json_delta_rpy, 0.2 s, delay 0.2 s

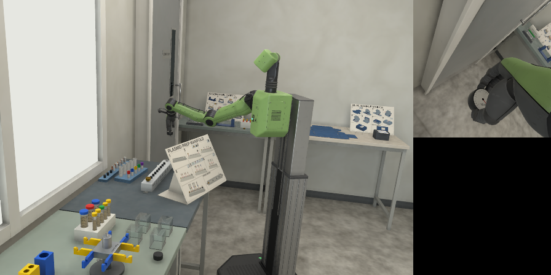R 510 -601 182, -9 13 -99, -5 -99 -12, 37, tips 15 22 124, 23 74 126, 6 74 125, -10 43 56. Base. Camera 856 1863 803, -23 -94 -25, -97 23 6

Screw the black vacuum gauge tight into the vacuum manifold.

{"arm": {"position": {"x": 5.0, "y": 25.7, "z": -8.8}, "rotation": {"roll": 0.1, "pitch": -0.1, "yaw": 1.6}, "grip": 0.24}}
